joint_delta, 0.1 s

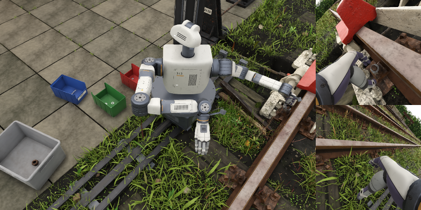R joints 98 9 -90 101 -119 91 -88, 515 79 374, 0 0 -100, 100 0 0, 96, tips 15 -12 123, 21 106 124, 4 106 125, -13 107 122, -28 104 102. L joints -44 30 68 93 19 -82 78, 37 767 131, 10 3 -99, 59 -81 4, 57, tips 15 -11 124, 24 -82 125, 7 -83 126, -10 -41 66, -21 -39 60. Torso joints 18. Base. Camera 1224 -141 1560, -63 -2 -77, -2 100 -1

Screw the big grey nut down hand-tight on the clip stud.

L509495507508494478522501t500500500i500500500m500500500l500500499 B500500500
